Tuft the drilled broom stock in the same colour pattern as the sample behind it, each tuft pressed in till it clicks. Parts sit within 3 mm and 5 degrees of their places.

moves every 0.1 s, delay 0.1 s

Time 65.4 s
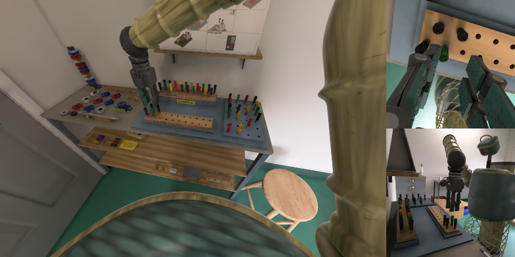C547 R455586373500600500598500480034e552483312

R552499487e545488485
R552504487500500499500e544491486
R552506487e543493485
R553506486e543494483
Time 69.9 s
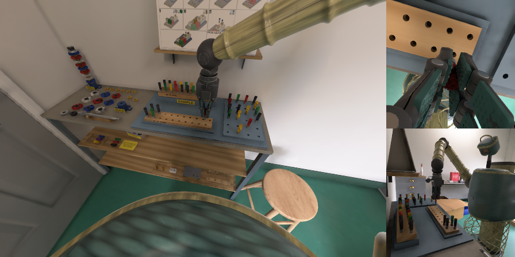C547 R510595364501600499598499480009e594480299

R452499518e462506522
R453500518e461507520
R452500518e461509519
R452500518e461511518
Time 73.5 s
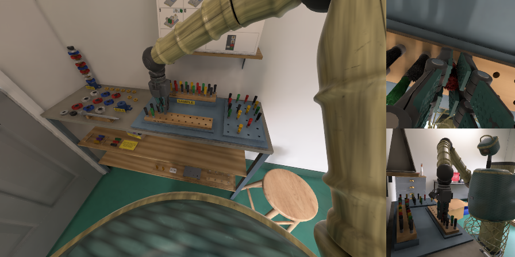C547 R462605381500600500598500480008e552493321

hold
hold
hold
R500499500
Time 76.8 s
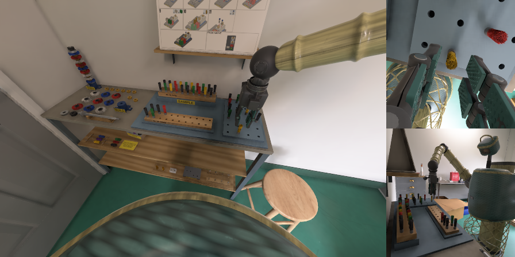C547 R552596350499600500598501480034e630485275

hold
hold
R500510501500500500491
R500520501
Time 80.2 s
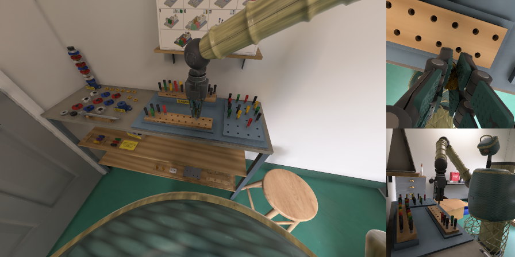C547 R500594363500600500598499480008e590480301

R449500513e459506519
R450499513e459507517
R449499513e458508517
R450501512e459510516
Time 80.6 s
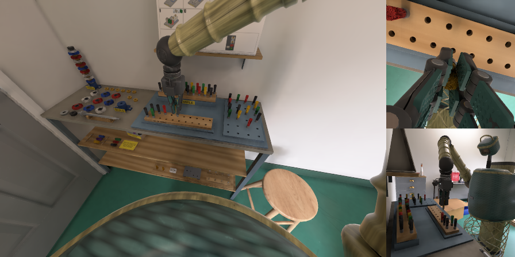C547 R477594368500600500598500480008e571482310

R456502511e464510513
R464503509e470510510
R475503506e479507507
R485504503e487505505
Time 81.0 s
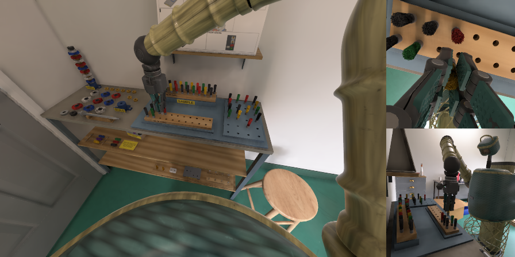C547 R459595373500600500598500480008e555487316

R493503502
R497503501
R499502500
hold
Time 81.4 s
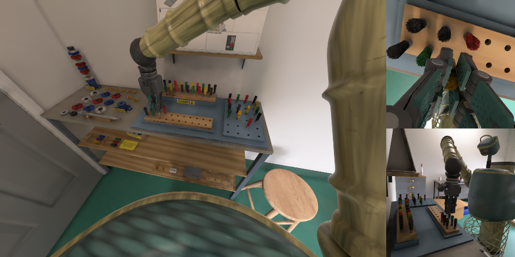C547 R456596373500600500598500480008e551488317

R500500500
hold
R500501500
R500508500
R500514500
R500514500
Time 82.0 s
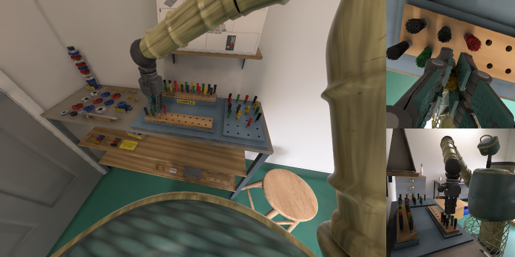C547 R456598373500600500598500480008e550489318

R500511500
R500509500
R500509500
R500511500e500506505
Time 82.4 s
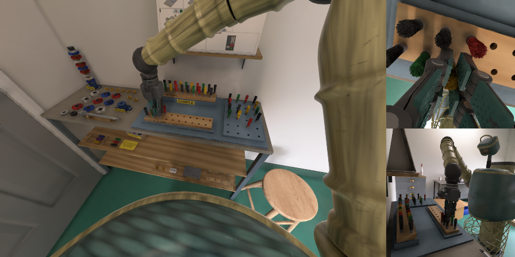C547 R456603373500600500598500480008e549491319

R500512500
R500513500
R500515500
hold
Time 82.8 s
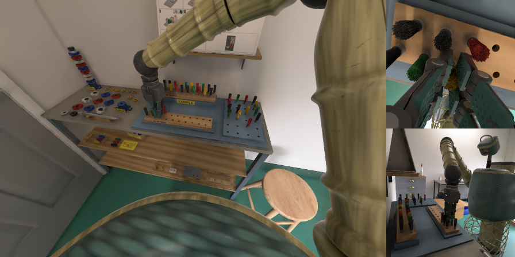C547 R456605374500600500598500480008e549492321

hold
R500508500
R500501500500500499512
R500500500
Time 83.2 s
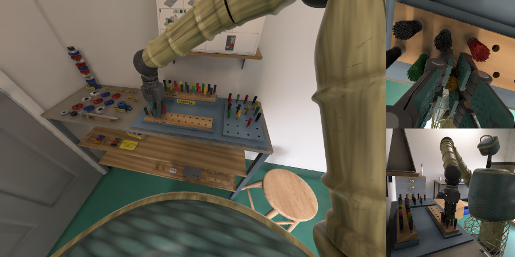C547 R456605374500600500598500480009e549491320

R500499500500500500500
hold
hold
hold
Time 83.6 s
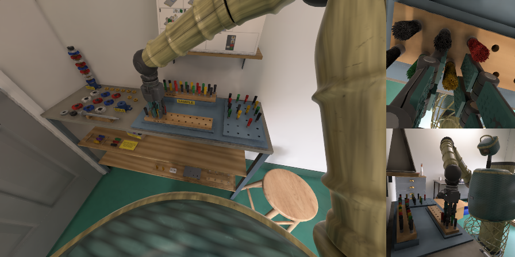C547 R456605374500600500598500480020e548491319

R500491500
R500480500e506494496
R501467499e510490492
R506460499500500500513e513486488
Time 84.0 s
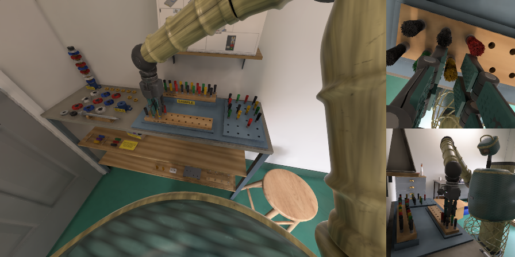C547 R456599374500600500598500480020e550490318

R521463500e523485486
R537472500e534487486
R548487500e541492488
R551497501e542495489
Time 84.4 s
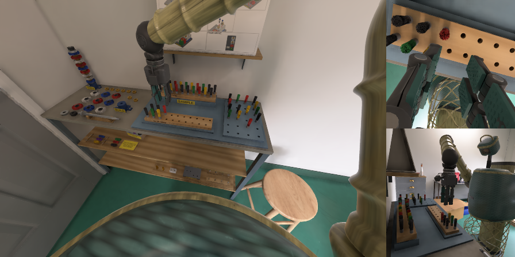C547 R468585374500600500598500480033e560484313

R551502500e541497490
R552504500e540499489
R552506500e539500489
R552506500e539501488
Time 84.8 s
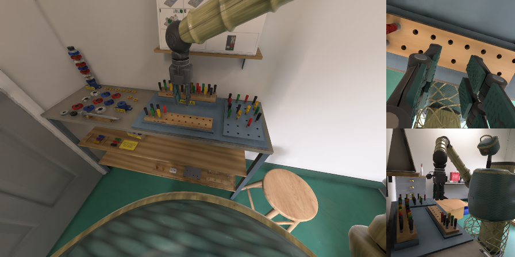C547 R491586374500600500598501480033e578482308

R551505501e538502488
R551505500e538504487
R552506500e537505486
R551505500e536505485
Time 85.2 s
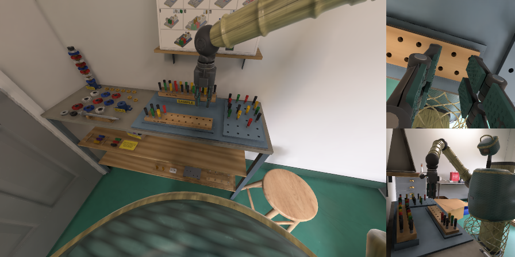C547 R516589374499600500598501480033e600484301

R551505500e535506484
R551505501e534507484
R551506500e533508484
R550507500e532509483
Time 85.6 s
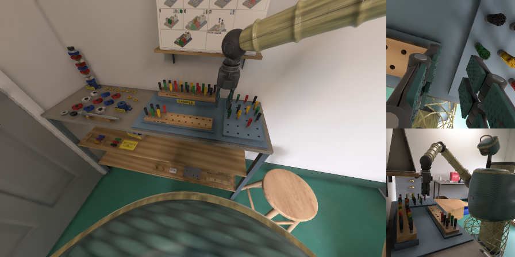C547 R536591374499600500598501480033e612486295

R543507500e527509486
R535507500e521508489
R524507500
R514506500
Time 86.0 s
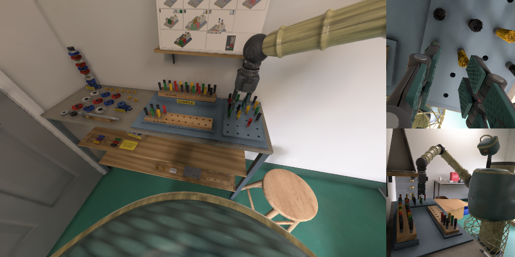C547 R554594374499600500598501480033e625491289

R506504501
R503503501
R501502500
hold
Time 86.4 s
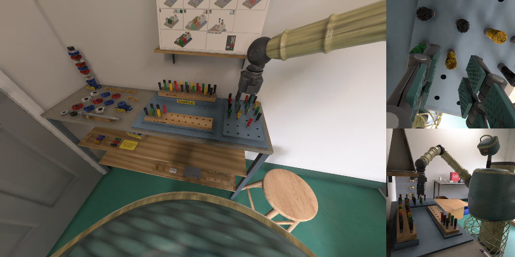C547 R557596375500600500598500480033e627492288

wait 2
R500500500
R500502500500500500491
R500509500
R500518501
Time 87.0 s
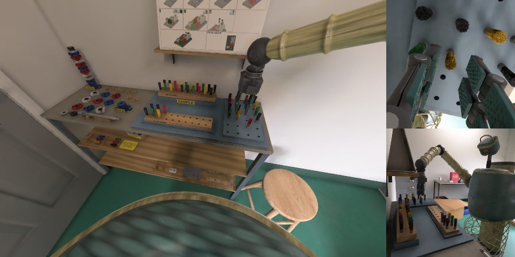C547 R557597374500600500598500480030e627492288

R500523501e501509510
R499522500e501509509
R500515500e500505506
R500507500e500502503
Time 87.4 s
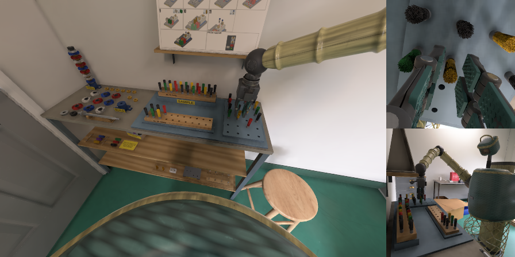C547 R557605375500600500598500480024e627495292

R499502500e500501501
hold
hold
R500499500500500500475
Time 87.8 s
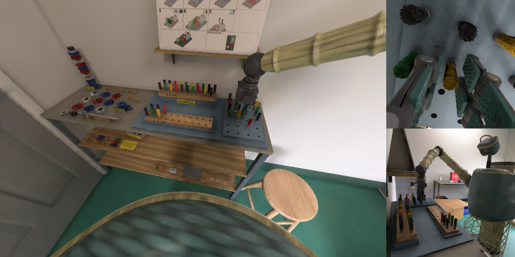C547 R557608375500600500598500480024e627495293

hold
hold
hold
hold
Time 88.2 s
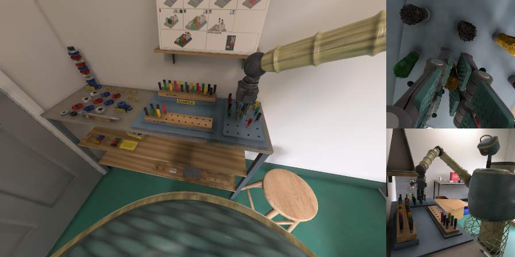C547 R557607375500600500598500480009e627495293

hold
R500491499
R500481499
R498467500e500490488
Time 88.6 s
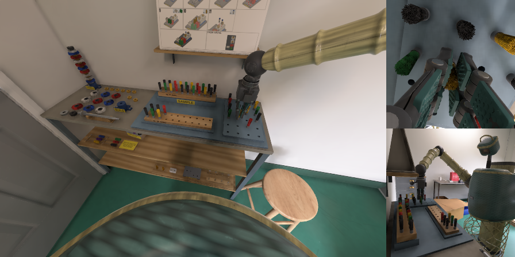C547 R557605374500600500598500480009e627495292

R494459500e498488488
R481460502e488486495
R465470502e477486505
R454483503e470488514
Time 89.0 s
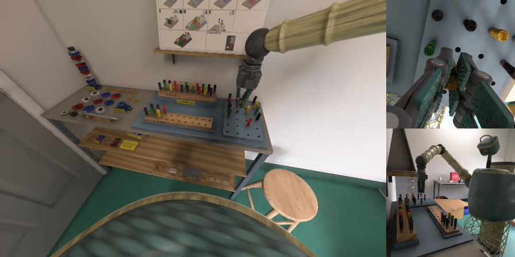C547 R551589375500600500598500480008e625490288

R450493504e467491519
R449501503e465494522
R448503504e465496522
R448504504e464497521
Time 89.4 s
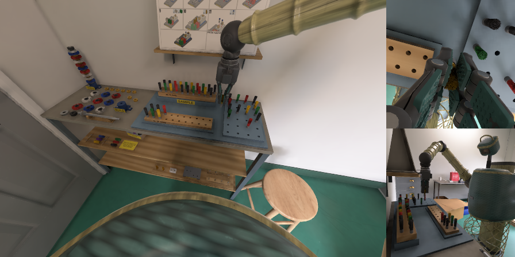C547 R530586376501600500598499480008e610485295

R448504503e463499520
R448504503e462500520
R448504503e462500519
R448504504e461501518
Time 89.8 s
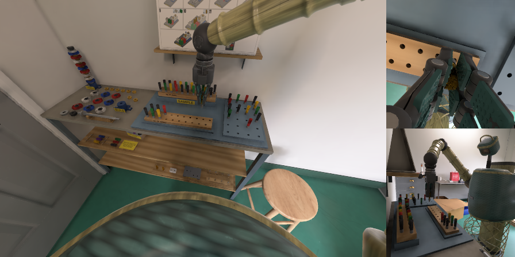C547 R507588378500600500598499480008e593484304

R449504503e461503516
R449505503e460505516
R450507503e461507515
R457510503e465507514
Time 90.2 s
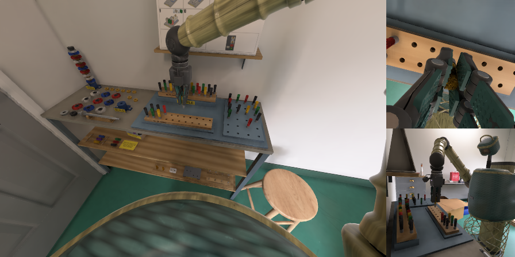C547 R484590379500600500598500480008e575485312

R467512502e472507511
R479511501e483506508
R489510500
R496507500
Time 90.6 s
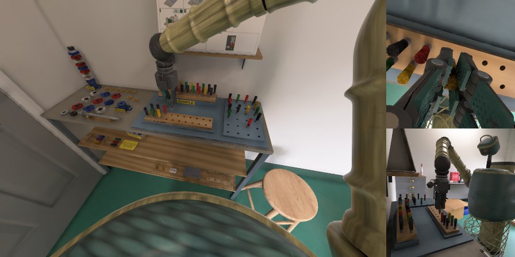C547 R471595380500600500598500480008e562488317

R498505500
hold
hold
R501500500
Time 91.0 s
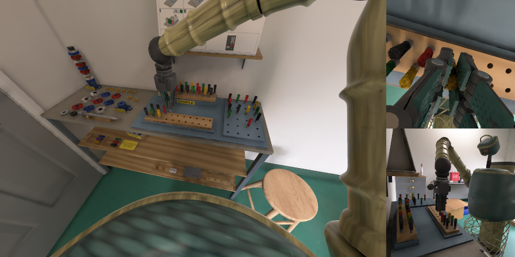C547 R470597380500600500598500480008e561489318

hold
R500501500
R500507500
R501514499
